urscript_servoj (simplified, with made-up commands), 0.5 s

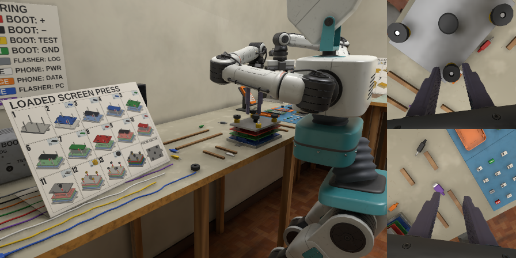R joints 146 67 -123 122 117 -96 101, 341 -303 146, 0 0 -100, -78 -63 0, 40. L joints 98 -2 -79 88 -82 100 -141, 367 -85 103, 0 0 -100, 80 61 0, 38. Torso joints 282. Base. Camera -136 1072 390, 56 -78 -28, -82 -58 -1
right: servoj([2.5465, 1.1654, -2.1555, 2.1242, 2.0366, -1.6769, 1.7627])
right: rq_move(174)
left: servoj([1.7159, -0.0381, -1.3871, 1.5364, -1.4321, 1.7540, -2.4610])
left: rq_move(178)
set_torso([0.282])
set_base([0.000, 0.000, 0.0000])

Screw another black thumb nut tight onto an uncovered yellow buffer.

left: servoj([1.7661, -0.0297, -1.4438, 1.5350, -1.3786, 1.7020, -1.3563])
set_base([0.000, 0.000, -0.0004])
